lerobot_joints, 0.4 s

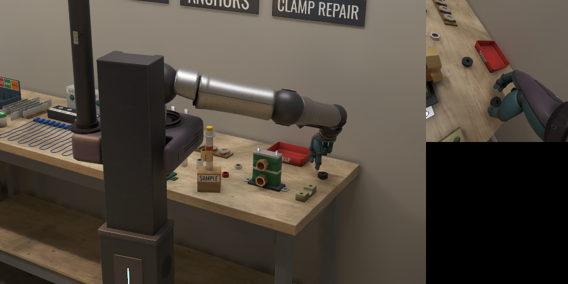R joints 70 101 73 54 -56 46 -53, 589 -343 65, -3 6 -100, 93 36 -1, 44, tips 15 18 124, 23 77 125, 7 77 125, -10 40 66, -21 39 59. Torso joints 843. Base. Camera -1503 -717 969, 88 31 -37, 34 -94 0
{"j1.pos": 70.2, "j2.pos": 100.9, "j3.pos": 73.2, "j4.pos": 53.8, "j5.pos": -56.2, "j6.pos": 45.8, "j7.pos": -53.0, "grip.pos": 46, "thumb_x.pos": 14.7, "thumb_y.pos": 18.1, "thumb_z.pos": 124.1, "index_x.pos": 23.4, "index_y.pos": 77.0, "index_z.pos": 125.3, "middle_x.pos": 6.5, "middle_y.pos": 77.2, "middle_z.pos": 125.0, "ring_x.pos": -9.8, "ring_y.pos": 40.2, "ring_z.pos": 66.1, "little_x.pos": -21.4, "little_y.pos": 38.9, "little_z.pos": 59.4, "t1.pos": 843.3, "forward.pos": 0.0, "left.pos": 0.0, "turn_left.pos": 0.0}

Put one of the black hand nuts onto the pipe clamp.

{"j1.pos": 68.2, "j2.pos": 101.9, "j3.pos": 71.1, "j4.pos": 50.6, "j5.pos": -57.9, "j6.pos": 38.5, "j7.pos": -49.1, "grip.pos": 48, "thumb_x.pos": 14.7, "thumb_y.pos": 16.6, "thumb_z.pos": 124.1, "index_x.pos": 23.6, "index_y.pos": 77.6, "index_z.pos": 125.3, "middle_x.pos": 6.5, "middle_y.pos": 77.8, "middle_z.pos": 125.0, "ring_x.pos": -9.8, "ring_y.pos": 40.2, "ring_z.pos": 66.4, "little_x.pos": -21.4, "little_y.pos": 38.9, "little_z.pos": 59.7, "t1.pos": 843.3, "forward.pos": 0.1, "left.pos": 0.1, "turn_left.pos": 0.0}
